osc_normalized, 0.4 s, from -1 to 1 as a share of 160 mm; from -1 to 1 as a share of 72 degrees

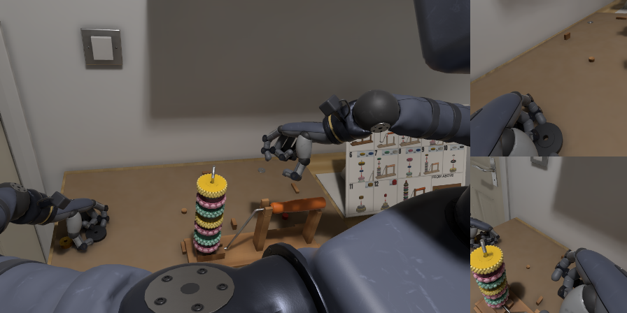R 443 -41 245, -11 43 -89, 97 26 0, 26, tips 16 18 106, 16 76 108, 6 43 74, -10 40 66, -21 39 60. L 562 315 7, -26 -38 -89, -83 56 0, 25, tips 17 -19 107, 16 -74 108, 6 -43 74, -10 -40 66, -21 -39 60. Base. Camera -45 266 670, 74 -33 -58, -33 -94 11

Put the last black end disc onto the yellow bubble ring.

[0.000, 0.000, 0.000, 0.000, 0.000, 0.000, 0.45, 0.000, 0.000, 0.000, 0.000, 0.000, 0.000, 0.000, 0.000, 0.000, 0.000, 0.000, 0.000, 0.000, 0.000, 0.000, -0.015, -0.030, 0.254, 0.000, 0.000, 0.000, 0.80, -0.001, -0.036, -0.011, 0.003, 0.031, -0.017, 0.000, 0.000, -0.027, 0.000, 0.000, -0.029, 0.001, -0.008, -0.022, 0.000, 0.000, 0.000]
